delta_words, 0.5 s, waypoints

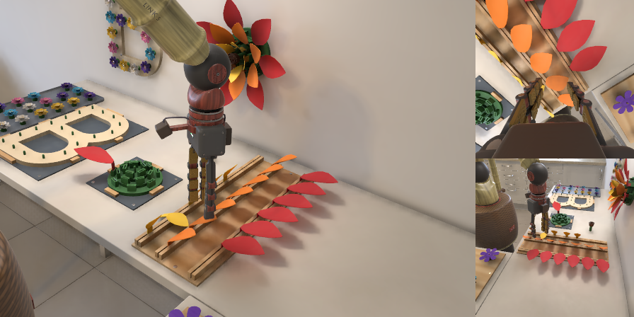R -36 551 754, 0 100 -5, 34 -5 -94, 56. Base. Camera 647, 3 51 86, 100 -6 0

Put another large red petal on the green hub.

R right 50 down 10 near 47 tipaway 1 cw 35 tipleft 2 B500501500
